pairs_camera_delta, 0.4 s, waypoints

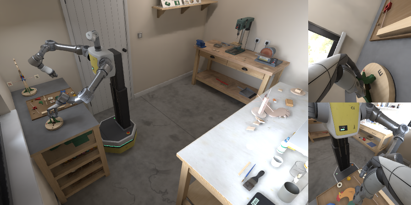R -1050 -279 1915, -3 46 89, 93 35 -15, 16, tips 16 28 122, 17 74 124, 6 47 80, -11 43 71. L -967 152 1744, 1 99 13, 94 -5 35, 0, tips 17 -36 122, 20 -57 124, 7 -48 68, -11 -47 61. Base. Camera 2081, 0 -81 -59

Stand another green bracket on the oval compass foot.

R: position x=+0 y=+0 z=+0 rotation rx=+0.0 ry=+0.0 rz=+0.0 thumb thumb_x=+0 thumb_y=+0 thumb_z=+0 index index_x=+0 index_y=+0 index_z=+0 middle middle_x=+0 middle_y=+0 middle_z=+0 ring ring_x=+0 ring_y=+0 ring_z=+0 | L: position x=-1 y=+8 z=+6 rotation rx=+1.2 ry=+0.8 rz=-0.4 grip=-1 thumb thumb_x=-2 thumb_y=-5 thumb_z=-2 index index_x=+1 index_y=+5 index_z=-3 middle middle_x=+0 middle_y=+0 middle_z=+0 ring ring_x=+0 ring_y=+0 ring_z=+0 | base forward=+0 left=+0 turn_left=+0.0
